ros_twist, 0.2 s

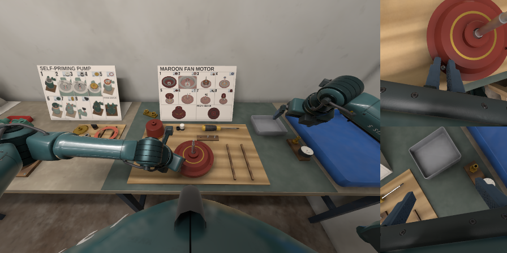R 503 -400 985, 47 -17 -86, -35 -94 0, 110. L 389 56 871, 41 -21 -89, -47 -88 0, 12. Base. Head 0 45. Camera 111 0 1336, 71 0 -70, 0 -100 0

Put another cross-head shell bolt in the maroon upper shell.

right_twist: {linear: {x: 0.039, y: 0.193, z: -0.074}, angular: {x: 0.00, y: 0.04, z: 0.48}}
right_gripper: {position: 0.110}
left_twist: {linear: {x: 0.004, y: 0.015, z: 0.120}, angular: {x: 0.01, y: 0.01, z: 0.05}}
left_gripper: {position: 0.013}
cmd_vel: {linear: {x: 0.000, y: 0.000}, angular: {z: 0.00}}
head: {pan: 0.00, tilt: 0.00}
